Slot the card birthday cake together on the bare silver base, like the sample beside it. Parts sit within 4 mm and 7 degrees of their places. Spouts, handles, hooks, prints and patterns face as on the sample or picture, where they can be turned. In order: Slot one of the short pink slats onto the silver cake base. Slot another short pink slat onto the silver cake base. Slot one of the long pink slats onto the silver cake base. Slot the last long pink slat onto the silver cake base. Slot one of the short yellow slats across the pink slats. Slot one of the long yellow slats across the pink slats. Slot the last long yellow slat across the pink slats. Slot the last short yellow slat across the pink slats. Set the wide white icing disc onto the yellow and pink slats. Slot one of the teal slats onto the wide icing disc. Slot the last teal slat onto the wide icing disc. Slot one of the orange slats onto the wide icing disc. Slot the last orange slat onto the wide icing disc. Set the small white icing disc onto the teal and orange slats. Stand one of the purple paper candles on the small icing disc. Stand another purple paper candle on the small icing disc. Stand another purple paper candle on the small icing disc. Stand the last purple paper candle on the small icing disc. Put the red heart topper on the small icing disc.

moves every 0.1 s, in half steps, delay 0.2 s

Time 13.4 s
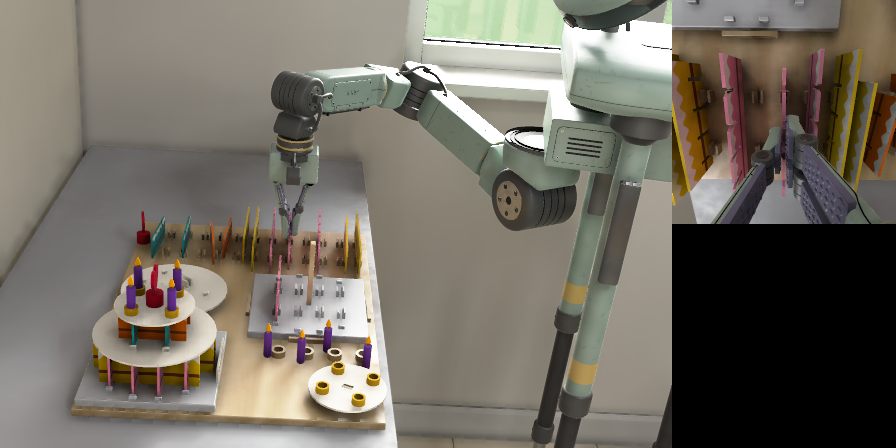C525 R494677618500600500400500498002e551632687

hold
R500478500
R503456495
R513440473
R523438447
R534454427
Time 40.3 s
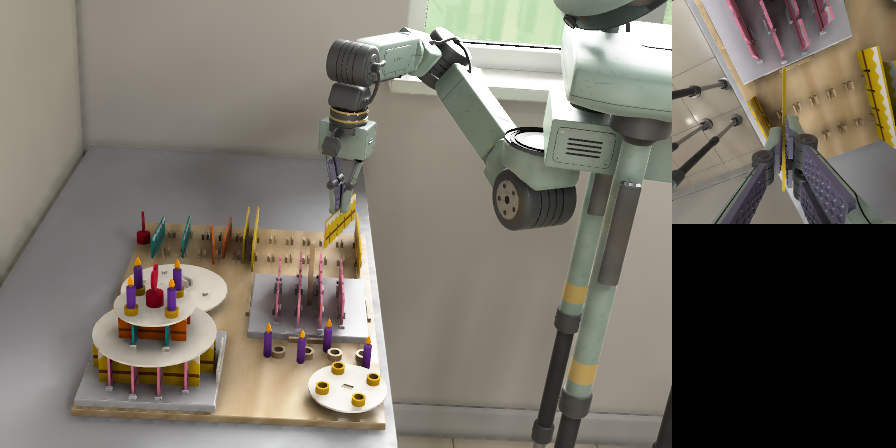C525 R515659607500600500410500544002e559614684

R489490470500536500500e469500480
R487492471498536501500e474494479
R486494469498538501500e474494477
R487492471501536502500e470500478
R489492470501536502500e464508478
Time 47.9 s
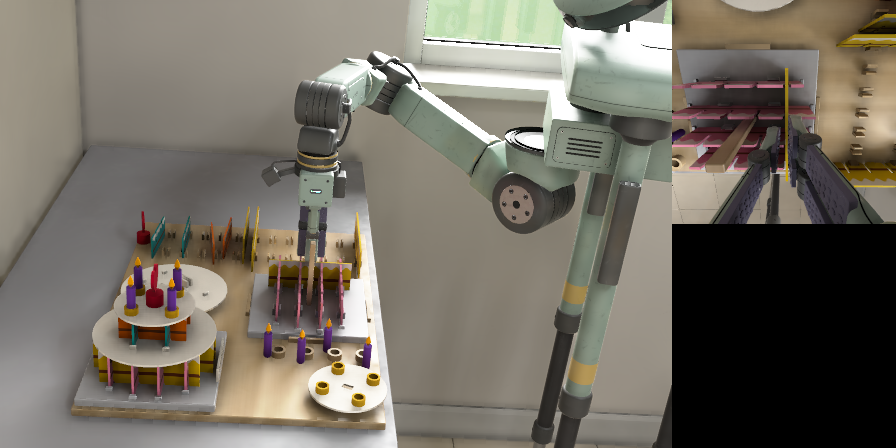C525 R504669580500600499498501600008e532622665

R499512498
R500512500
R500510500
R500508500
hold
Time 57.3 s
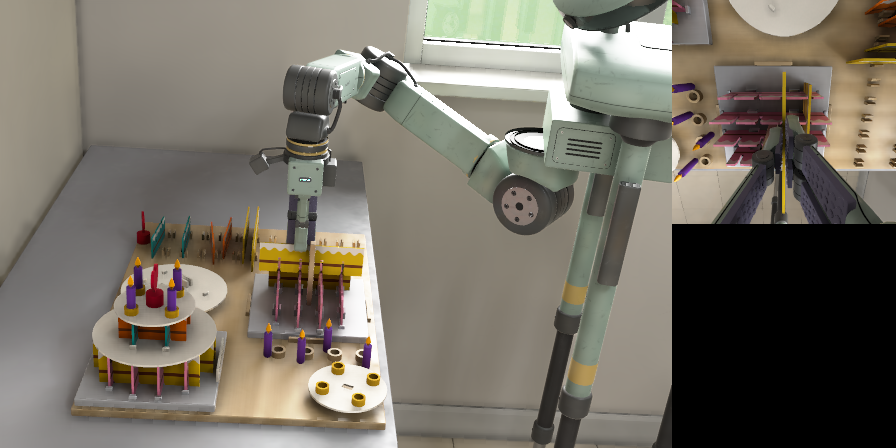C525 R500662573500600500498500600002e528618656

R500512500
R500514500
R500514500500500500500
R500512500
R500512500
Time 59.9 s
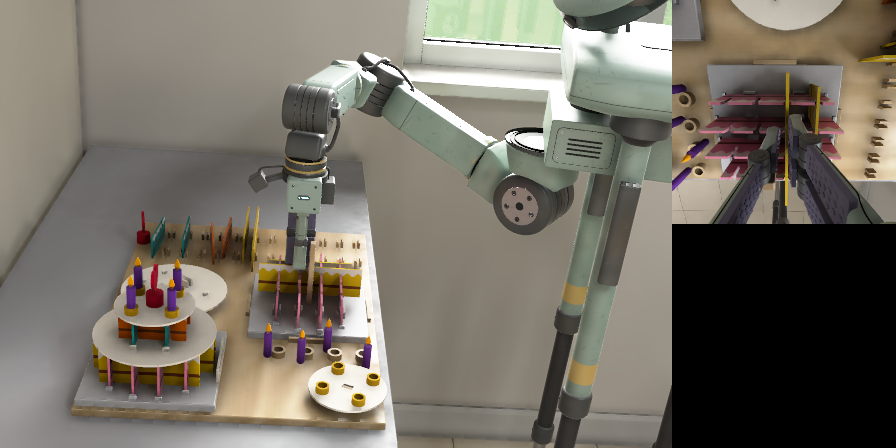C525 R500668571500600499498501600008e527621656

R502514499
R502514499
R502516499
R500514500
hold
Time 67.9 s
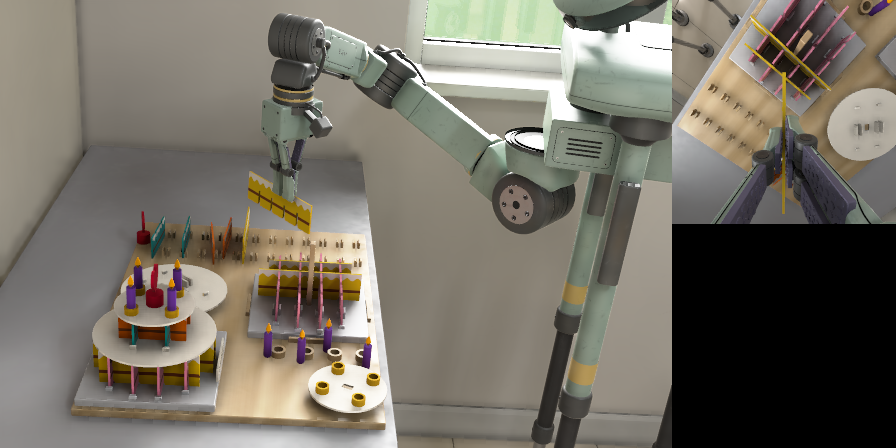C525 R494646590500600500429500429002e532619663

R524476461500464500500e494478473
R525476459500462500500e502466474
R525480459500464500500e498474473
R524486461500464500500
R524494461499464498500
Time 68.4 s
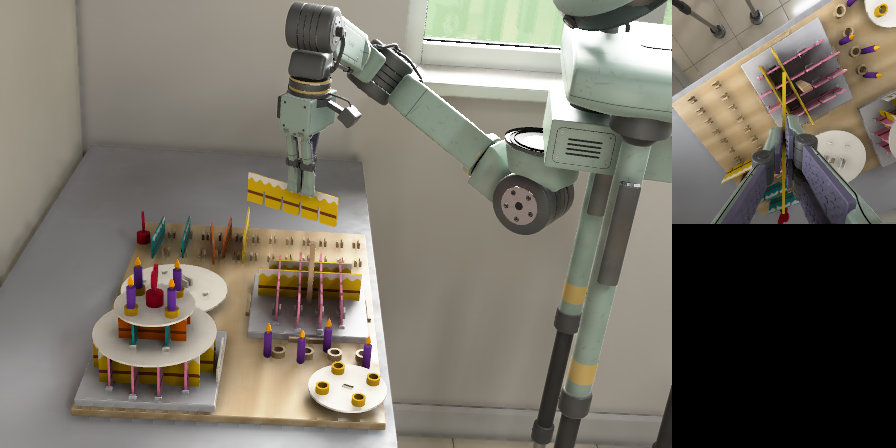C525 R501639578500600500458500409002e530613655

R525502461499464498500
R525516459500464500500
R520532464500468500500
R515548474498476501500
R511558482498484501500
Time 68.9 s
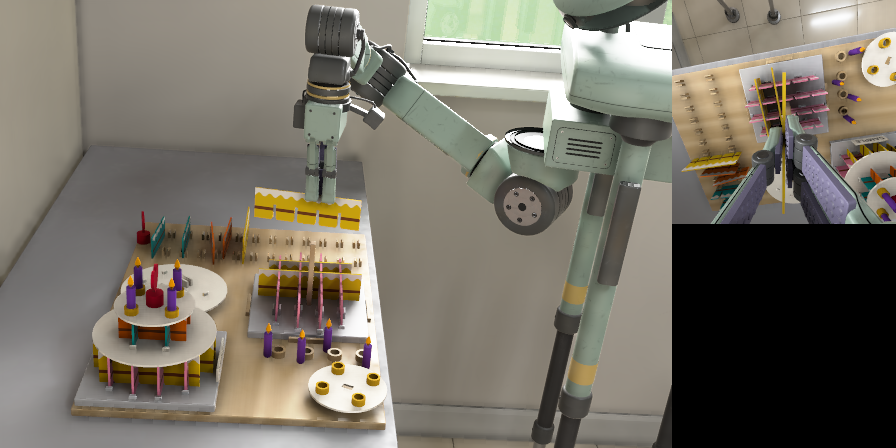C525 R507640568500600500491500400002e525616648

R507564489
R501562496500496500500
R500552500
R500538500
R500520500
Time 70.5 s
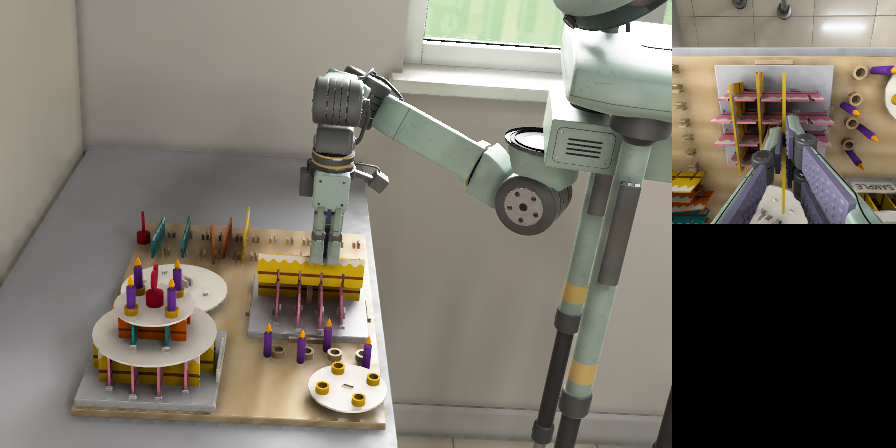C525 R510662564500600502502502400002e522624649

R500512500e503496503
R500514500e501502502
R500514500
R500514500
R500514500
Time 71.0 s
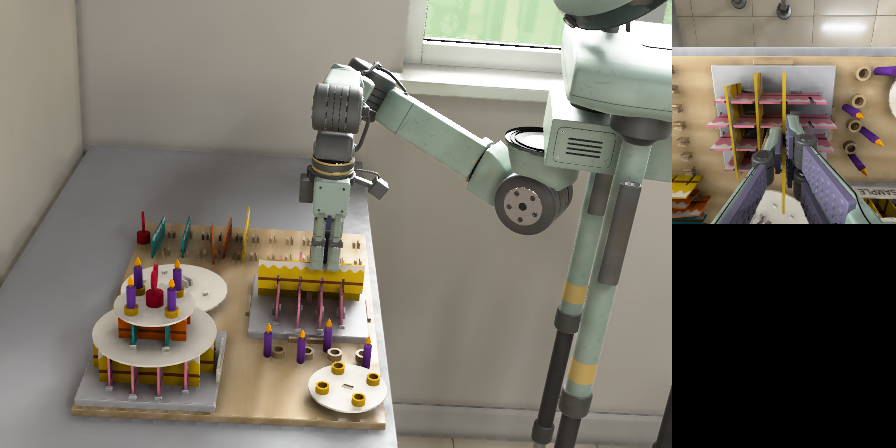C525 R510665564500600502502502400002e523622650

R498514501
R500512500
R500514500
R500514500
R500514500
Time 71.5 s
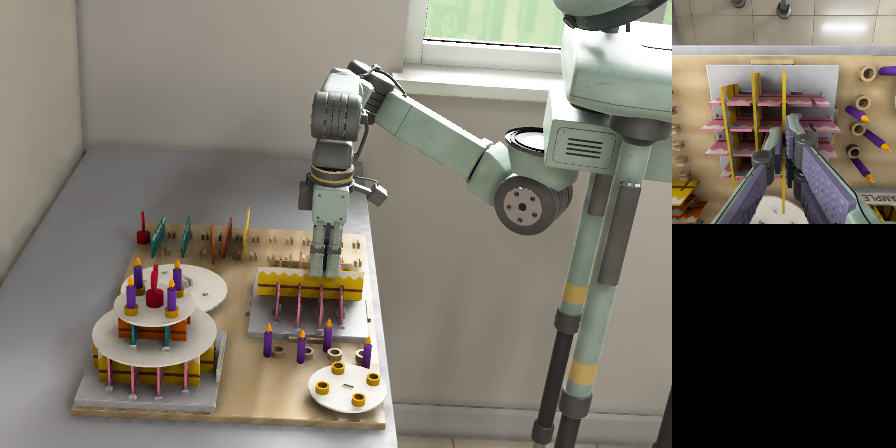C525 R510668564500600502502502400002e523624651

R500514500
R500514500
hold
R498506501
hold
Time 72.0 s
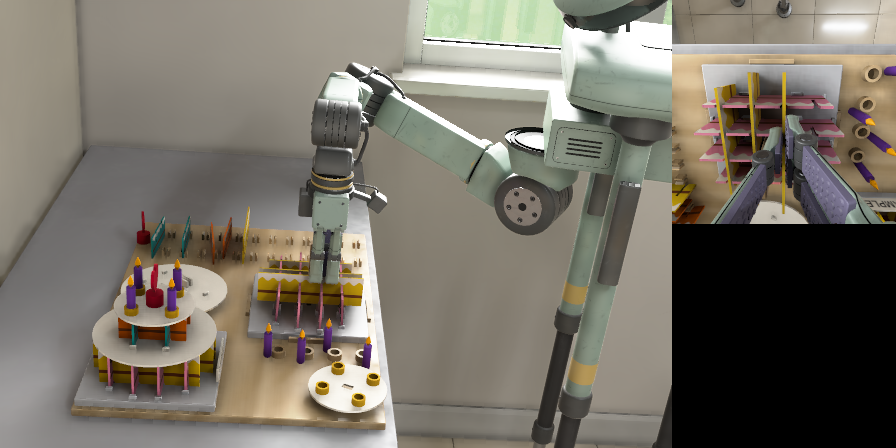C525 R510671564500600502502502400002e522625651

hold
R500502500500500500510
R500502500500500500503
R500500500
R500490500
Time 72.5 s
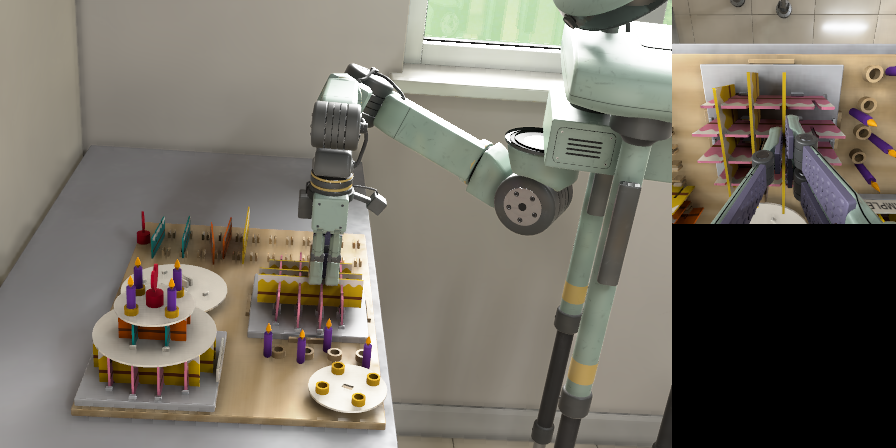C525 R510671564500600502502502400008e522625651

R499482503
R499484509
R500496515
R502504512
R499510504
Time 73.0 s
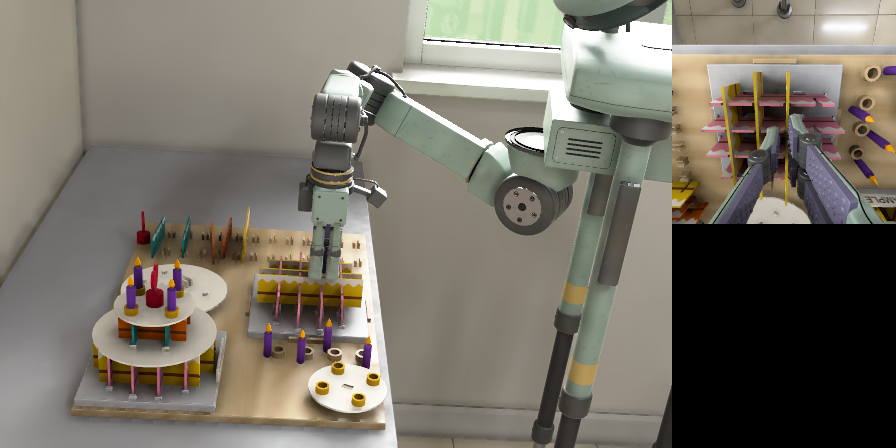C525 R510669566500600502502502400008e523624652

R500512500
R500512500
R498514501
R498514501
R500512500
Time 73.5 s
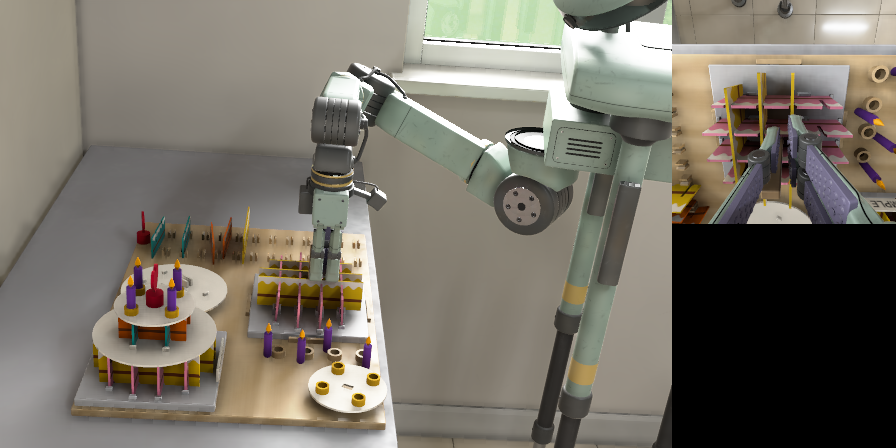C525 R510671567500600502502502400008e523625653

hold
hold
R500484500
R500456500
R500422500
R499402503500502500500
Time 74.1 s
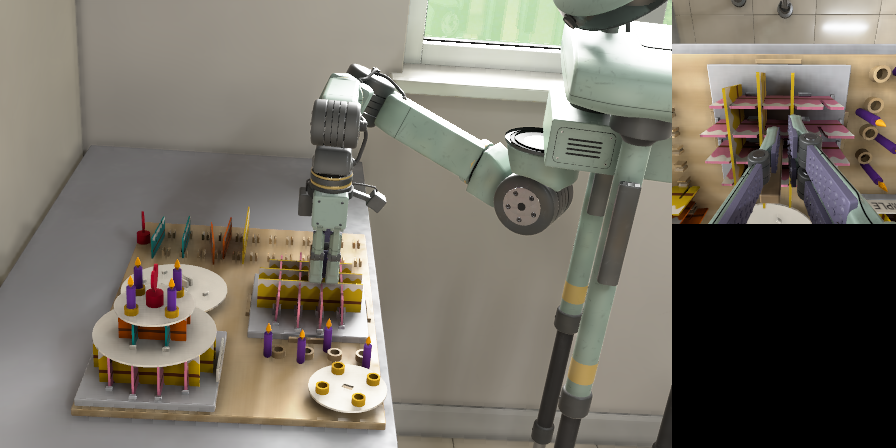C525 R509669567500600502502502400008e524624653

R493406511500510500500
R486418521500518500500
R479448534500528500500
R473480542500534500510
R469500547500538500500
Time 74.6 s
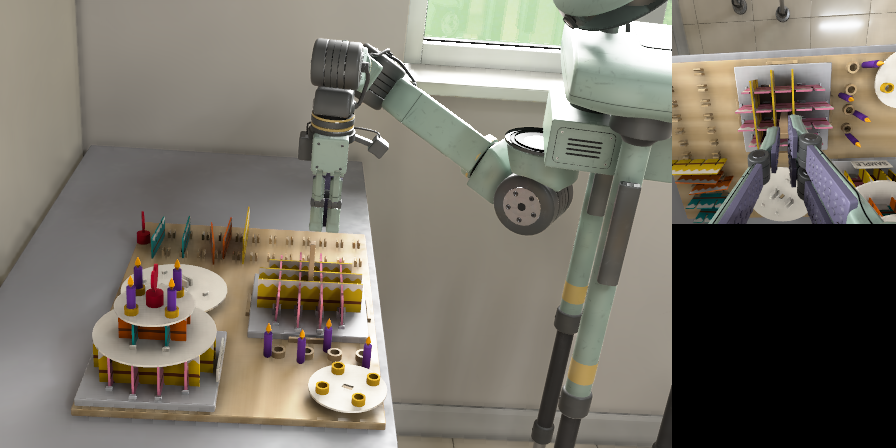C525 R507646570500600502493502400008e528614652

R471508547500538500500
R472512544500538500500
R470518545500538500500
R469522547500538500500
R470522545500536500500e522500529
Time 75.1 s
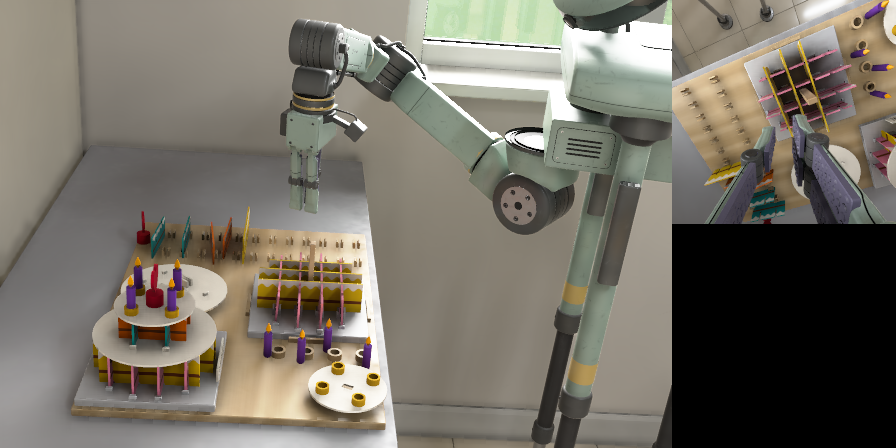C525 R500647582501600501458501409018e534614661

R470522545500536500500
R472522544501538502500
R471524547501538502500
R471524547500538500500
R471524547500538500500
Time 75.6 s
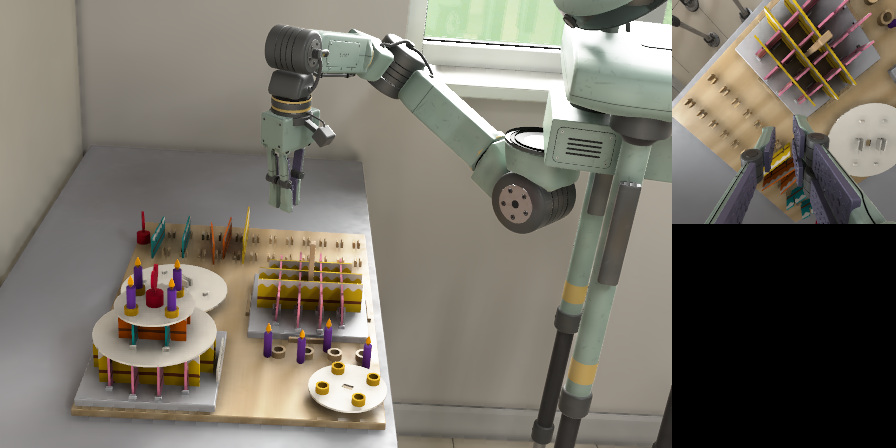C525 R491653595501600501429501429018e539615668

R471524547501538502500
R472524544501536502500
R470524545500536500500
R470524545498538501500
R470524545499538503500
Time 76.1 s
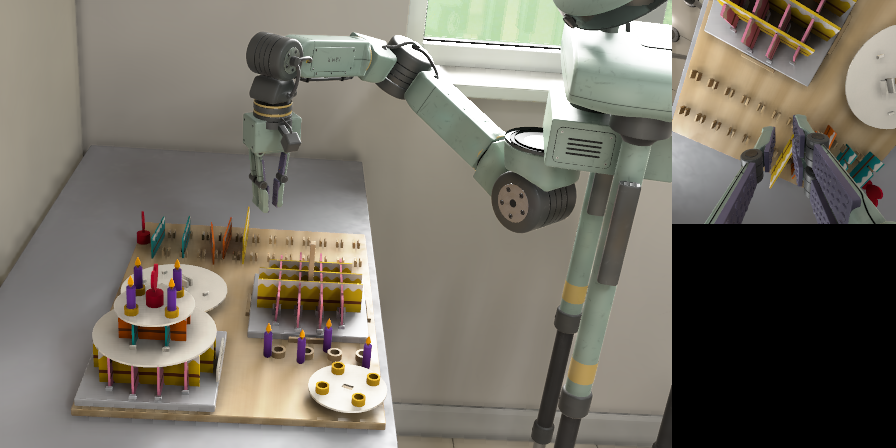C525 R483660607501600501409501459018e542617673

R472522544501536502500
R474522544501534502500
R479518534500526500500
R484512524500520500500
R491506511
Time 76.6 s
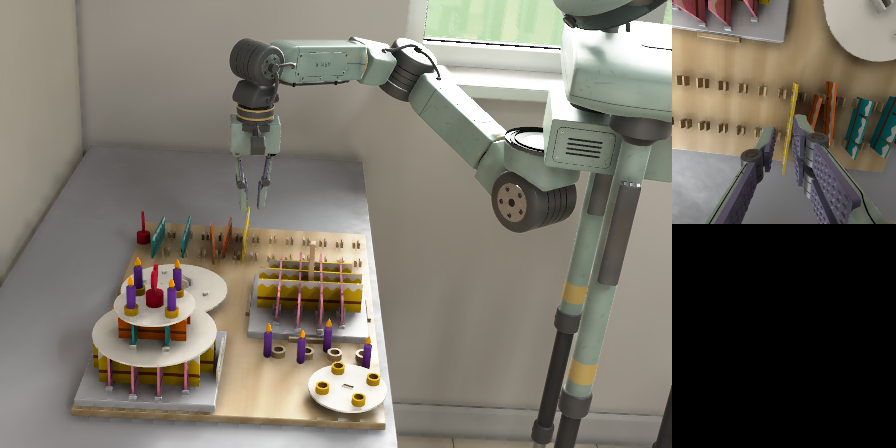C525 R476666619500600500400500491018e544619676

hold
hold
hold
R502514499
R501528497502502499500
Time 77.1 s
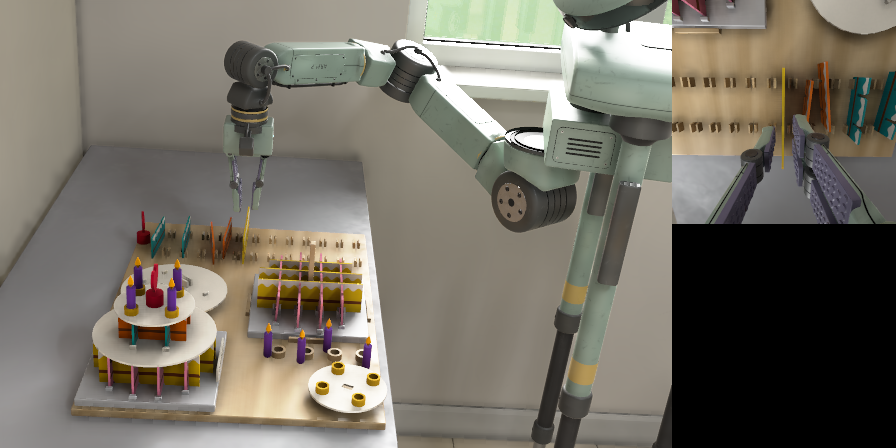C525 R474667621500600500400500497018e545619676

R499536498
R500534500500500500500
R502526499
R500516500
R500508500
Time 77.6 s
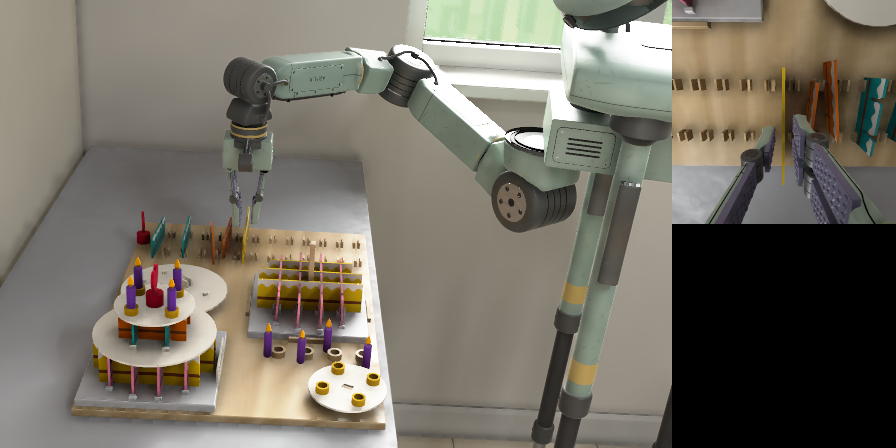C525 R474675621500600500400500498018e544622678

hold
hold
R500500500500500500482
hold
hold
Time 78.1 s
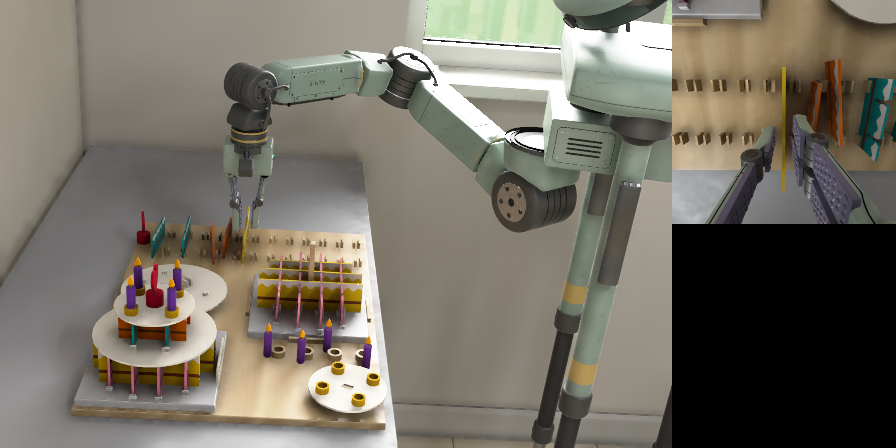C525 R474676621500600500400500498018e544623678

hold
hold
hold
hold
hold
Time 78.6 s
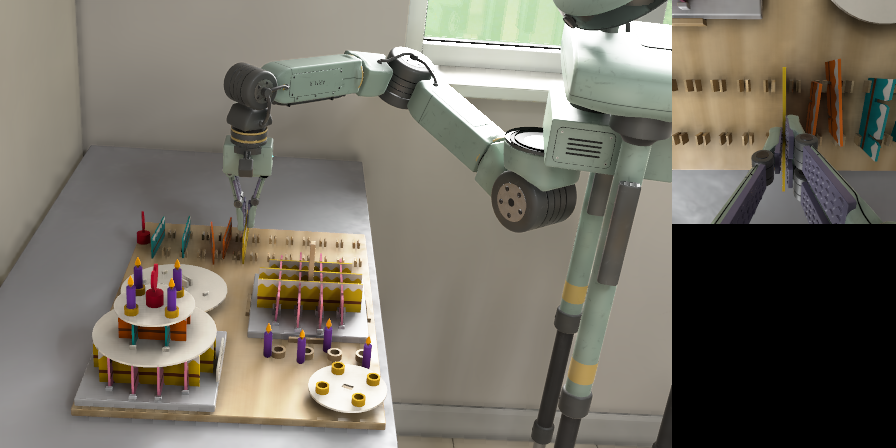C525 R474676621500600500400500498002e544623678

hold
hold
R500474500
R503448495500498500500
R510430480500486500500
R516426464500474500500
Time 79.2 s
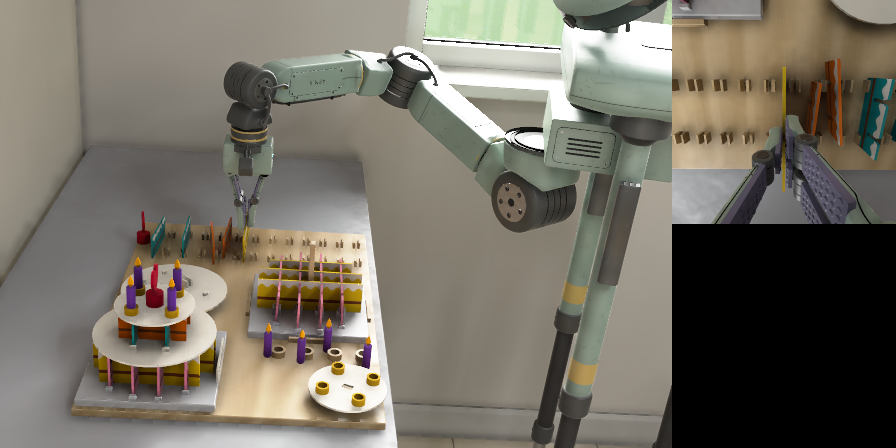C525 R474672621500600500400500498002e544620677

R521436452500468500500
R525450446500464500500
R527462445500462500500
R526468444500462500500
R525474446500462500500
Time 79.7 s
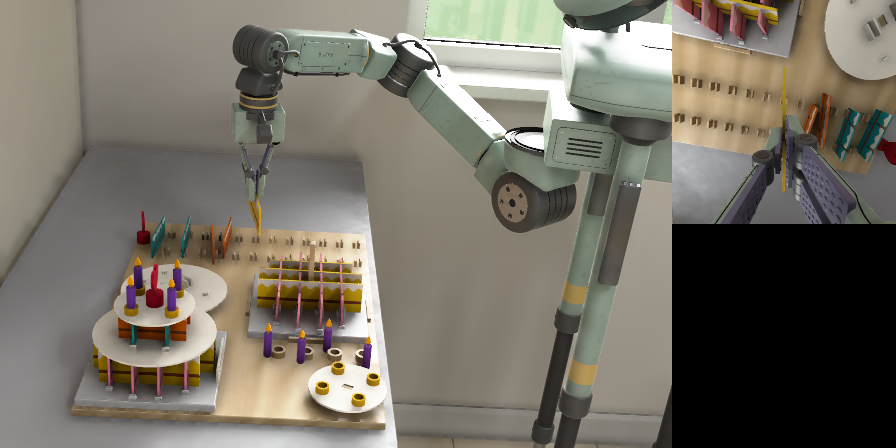C525 R480656610500600500404500471002e542614671

R524476444499462498500
R524478444499462498500
R524480444500462500500
R526480444500462500500
R527482445500462500500
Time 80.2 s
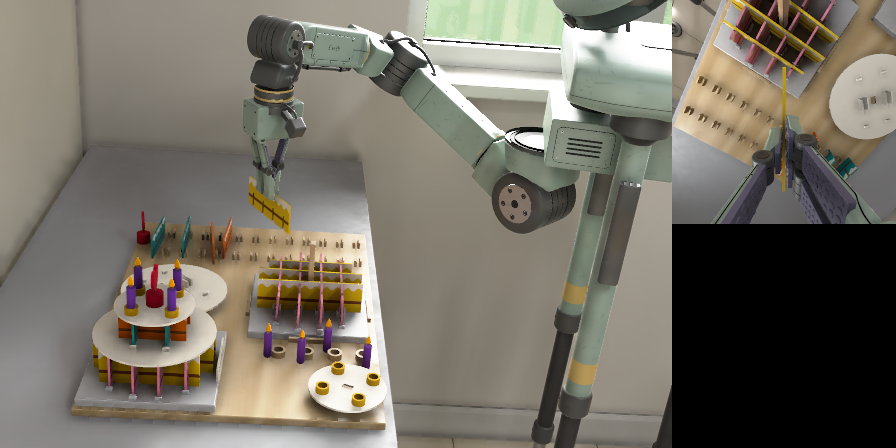C525 R487649595500600500421500439002e537613664

R526482444500460500500
R524482444499462498500
R525484446499464498500
R526486444500462500500e482492464
R526490444500462500500
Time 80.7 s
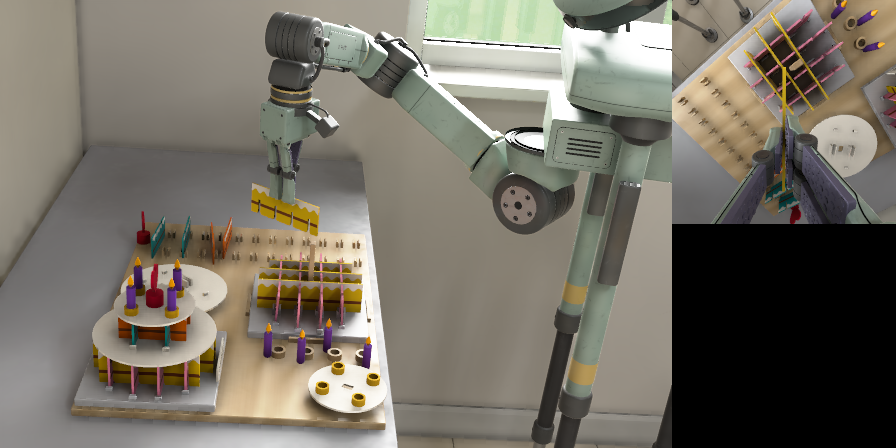C525 R494644580500600500447500415002e531612655

R524494444498462501500
R524504444498462501500
R525514446500464500500
R522528451500466500500
R518542459499470498500
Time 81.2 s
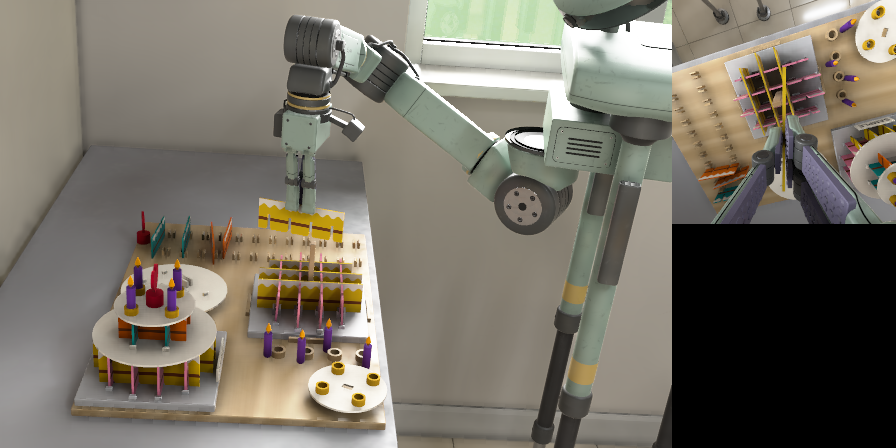C525 R501643565500600500480500402002e526612645

R514554471499480498500
R509560481500486500500
R505552490
R501540497
R500520500
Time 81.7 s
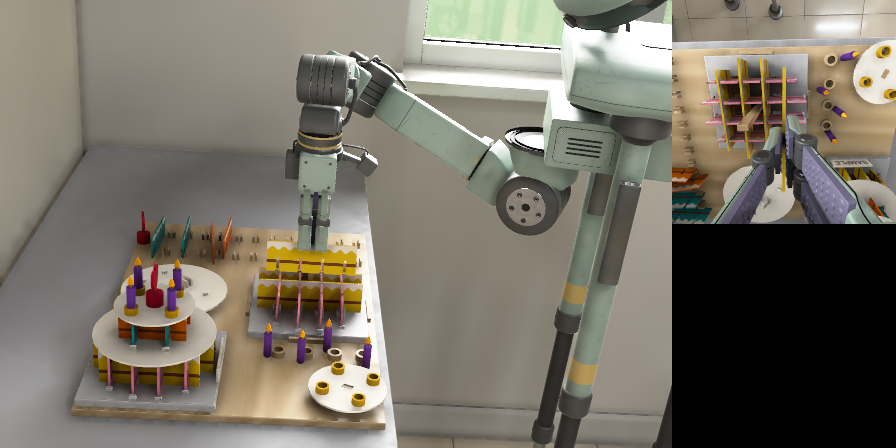C525 R505656556500600501502501400002e521619641

R500506500
hold
hold
R500502500
R500506500
R501510502
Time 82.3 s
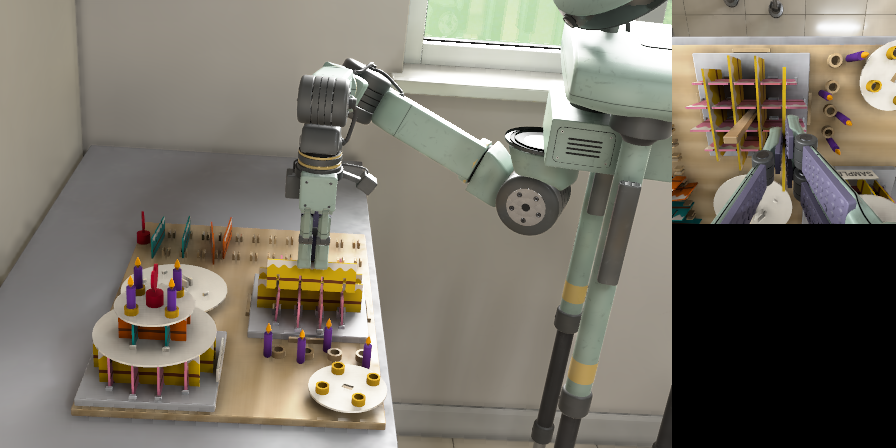C525 R505660556500600500501500400002e520620642

R501512502
R500512500
R500510500500498500500
R500510500
R500512500500500500500
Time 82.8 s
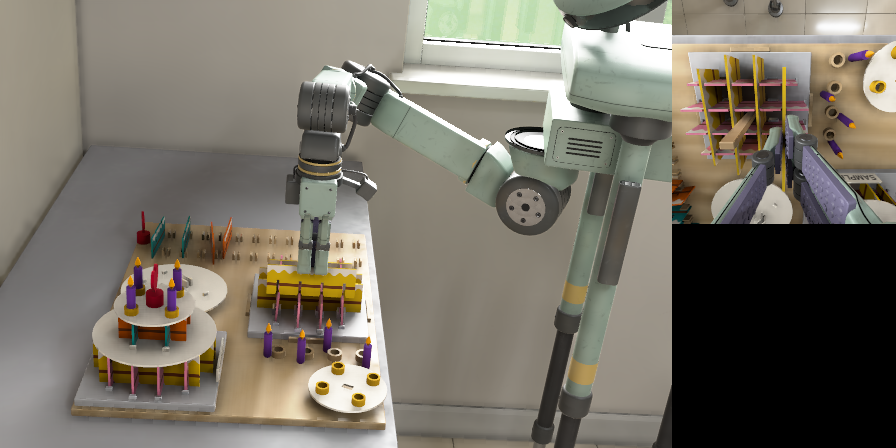C525 R505662556500600500502500400002e520622643

R500514500
R500514500
R500514500
R500514500
R500512500
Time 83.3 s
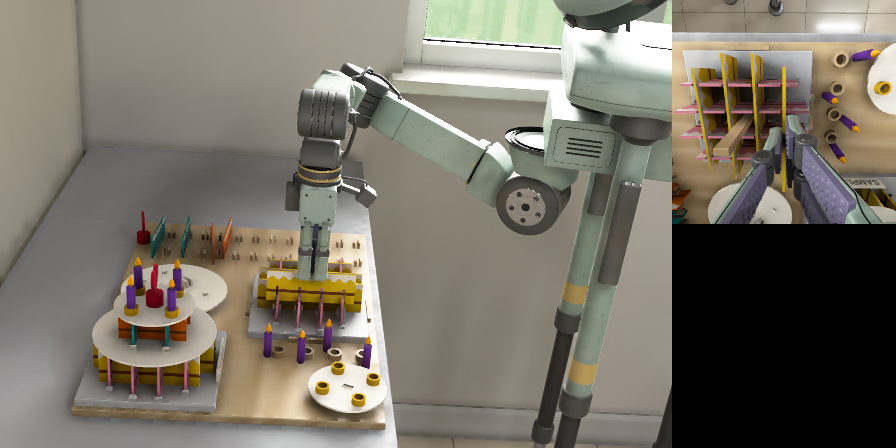C525 R505665556500600500502500400002e520623643

R500512500
R500512500
R500514500
R500514500
R500514500
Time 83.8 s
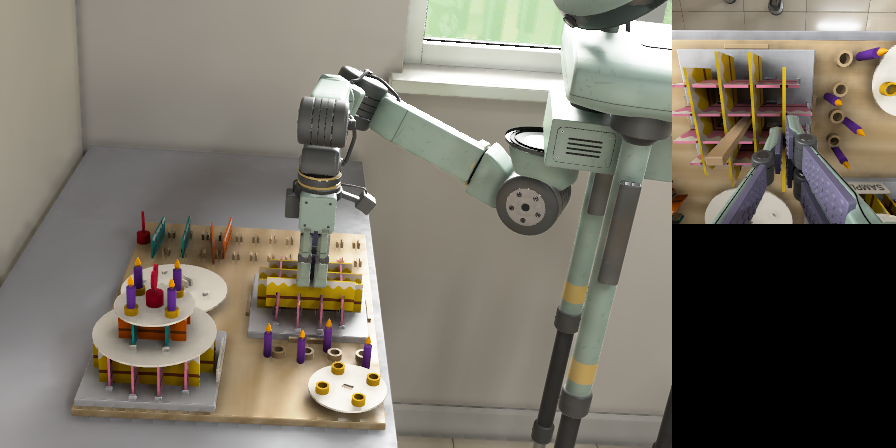C525 R505668556500600500502500400002e519624643

R500514500
R500512500
R500510500
hold
hold
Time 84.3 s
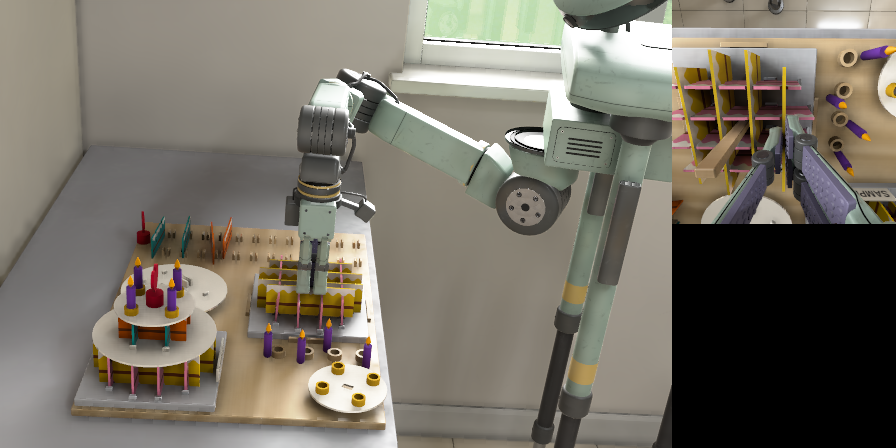C525 R505671556500600500502500400002e519626644

hold
R500502500500500500510
R500502500500500500503
R500494500
R500484500
R499482504
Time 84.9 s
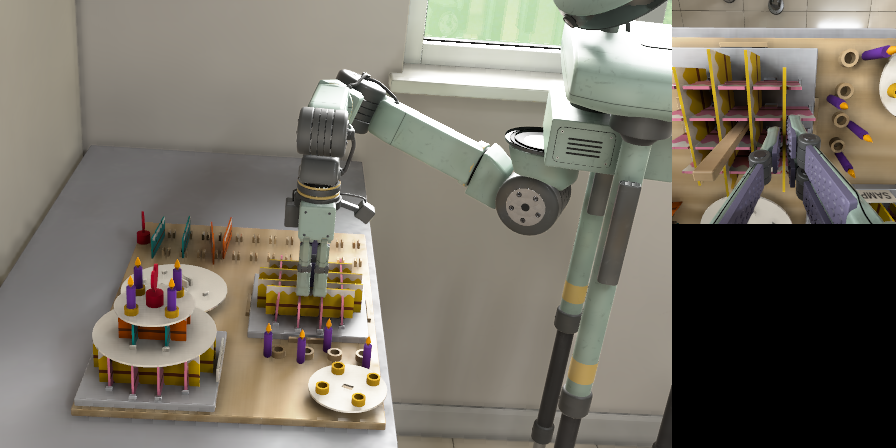C525 R505671556500600500502500400008e519626644

R500490513
R498500515
R499508509
R501512502
R500512500
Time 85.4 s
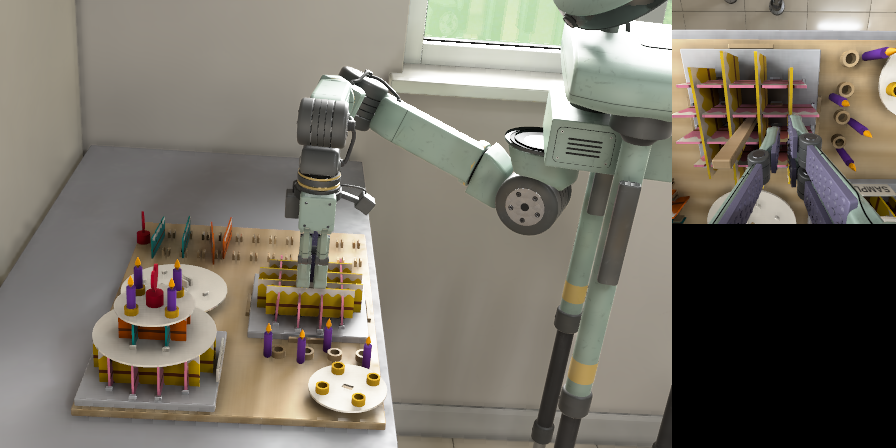C525 R505669558500600500502500400008e520625646

R500514500
R500514500
R500512500
hold
hold
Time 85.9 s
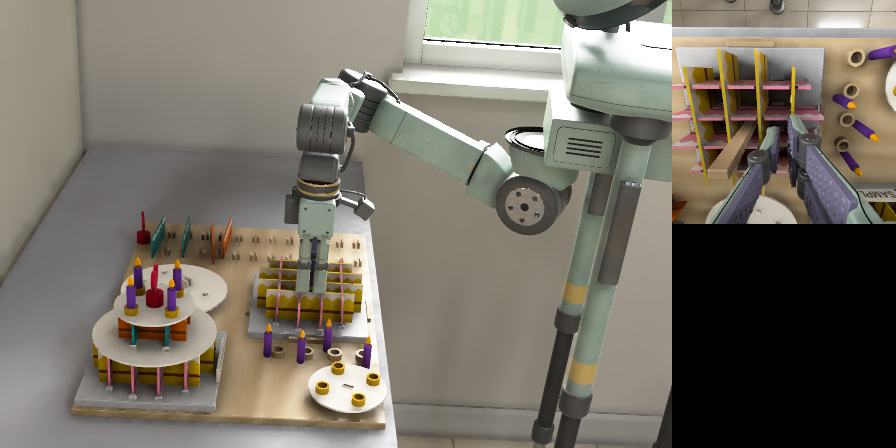C525 R505671558500600500502500400008e520626646

R500482500
R494460502500502500500
R461462510500514500500
R426478519500528500540
R405498524500536500540
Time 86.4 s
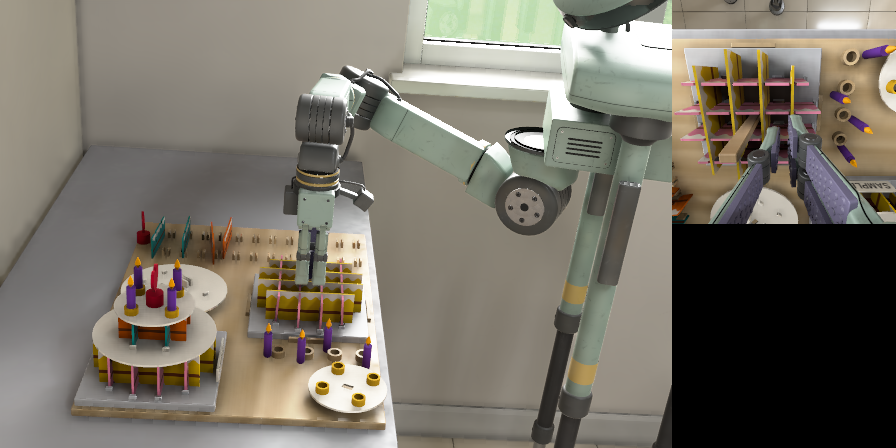C525 R502665559500600500498500400008e520624645

R401510525500538500540
R399516525500540500540
R399518525501540502540
R397518526501538502540
R398518523501538502536
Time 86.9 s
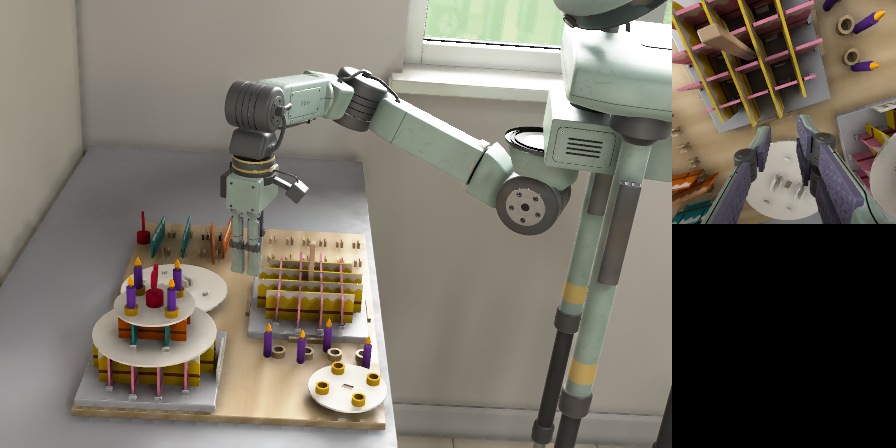C525 R475667565501600500463500407036e519625642

R408516522501536502500
R422514518501530502500
R440510515501522502500
R459508511501516502500
R480504504
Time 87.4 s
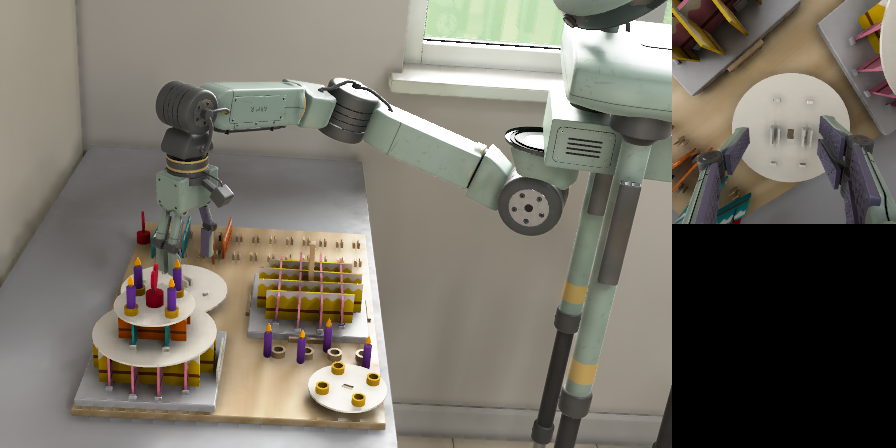C525 R453671571501600500438501422072e515628633

hold
hold
hold
R500518500
R500534500501498502500
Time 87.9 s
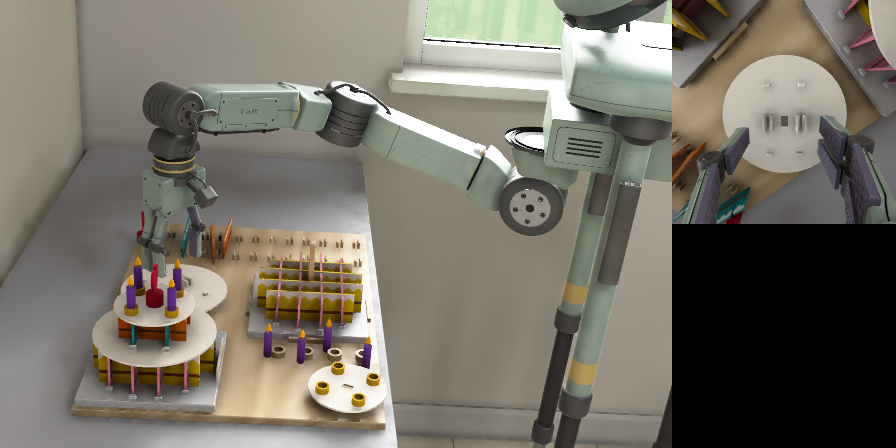C525 R450672571501600500435500424072e515628632

R497542499
R497538499
R500530500
R501518502
R500508500
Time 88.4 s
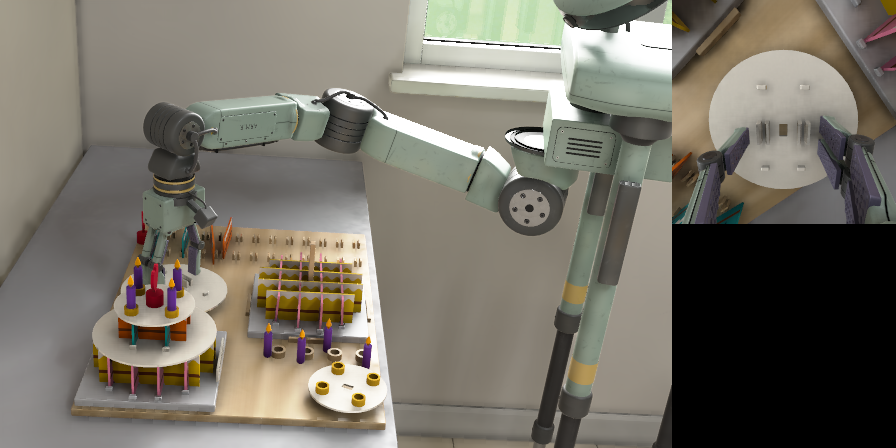C525 R450680571500600500436500423072e514632633

hold
hold
R501500502500500500483
hold
R500500500
hold
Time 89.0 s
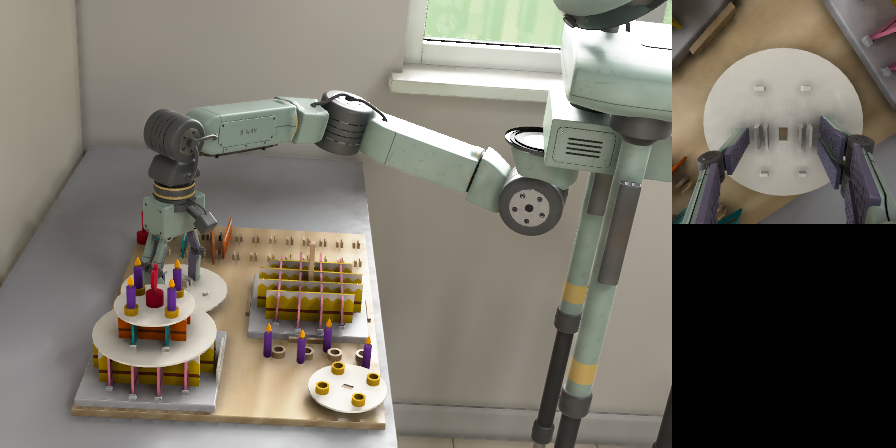C525 R450682572500600500436500423069e514633634

hold
hold
hold
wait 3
R502478499
R508454500500502500500
